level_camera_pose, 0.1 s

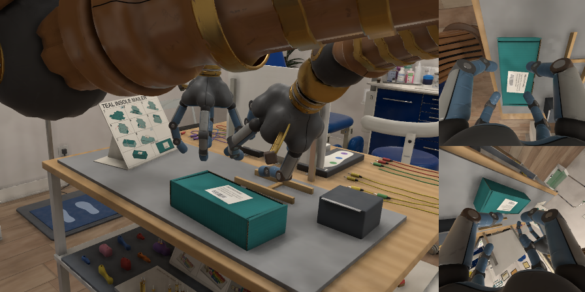R 83 236 751, -31 70 65, -31 -72 62, 60, tips 0 -40 179, 40 0 179, 0 40 179, -83 0 179. L -26 296 959, -2 100 -2, 6 3 100, 90, tips 0 55 179, 55 0 179, -1 -55 179, -55 0 179. Base. Camera 1308, 1 29 96, 100 -3 0
R521559438469570565469428562060t500500500i500500500m500500500r500500500 L494574490498600498506503600090t500500500i500500500m500500500r500500500 B500500500

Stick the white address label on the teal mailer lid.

R522556434469570565469428562060r513500500 L486568495497600497506503600091r499499501
